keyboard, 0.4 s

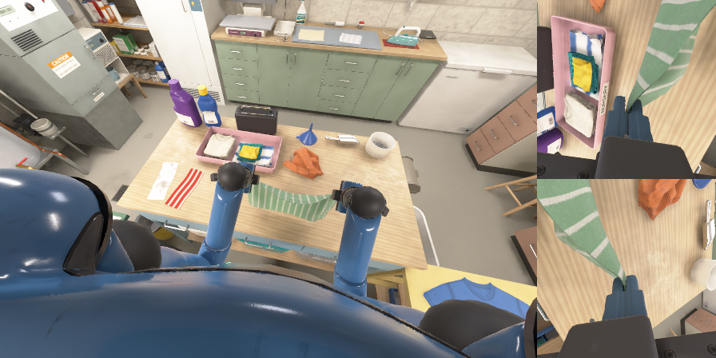R 254 574 289, 12 85 51, 20 -52 83, 2. L -66 578 363, 11 85 51, -19 52 -83, 5. Base. Camera 851, 0 85 53, 100 0 0

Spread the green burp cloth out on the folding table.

R> x2 L> x5
